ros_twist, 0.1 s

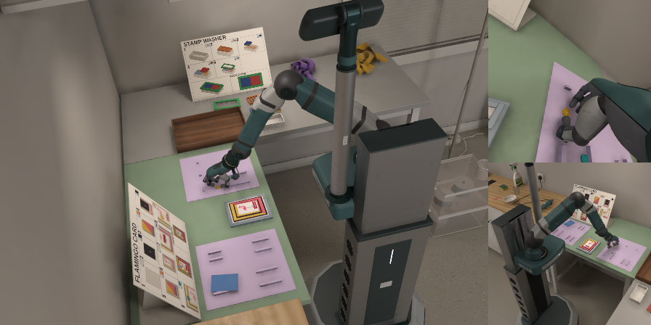R 319 537 -3, 3 0 -100, 43 90 1, 12, tips 18 28 107, 18 66 107, 6 44 74. Base. Camera -1077 608 1360, 74 -10 -67, -21 -97 -9

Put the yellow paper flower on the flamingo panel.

twist: {linear: {x: 0.000, y: 0.000, z: 0.000}, angular: {x: 0.00, y: 0.00, z: 0.00}}
gripper: {position: 0.011}
thumb: {thumb_x: 0.001, thumb_y: 0.031, thumb_z: -0.006}
index: {index_x: 0.000, index_y: -0.020, index_z: 0.005}
middle: {middle_x: 0.000, middle_y: 0.000, middle_z: 0.000}
cmd_vel: {linear: {x: 0.000, y: 0.000}, angular: {z: 0.00}}
